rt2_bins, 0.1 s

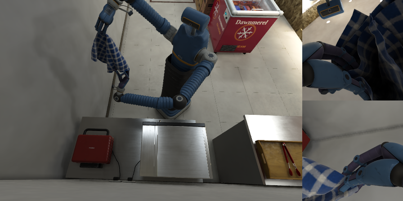R 743 -139 1707, 43 -34 -84, 79 59 17, 0, tips 15 28 144, 25 43 143, 5 43 144, -10 42 138. L 744 -61 1453, 2 -39 92, 99 -14 -9, 48, tips 15 -10 144, 24 -73 142, 6 -73 142, -8 -31 70. Camera 1007 640 2267, -30 -37 -88, -77 64 0

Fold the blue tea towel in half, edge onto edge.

0 128 128 128 128 128 128 255 128 128 128 128 128 128 128 128 128 128 128 128 127 128 129 128 128 128 149 128 128 128 128 128 128 128 128 128 128 128 128
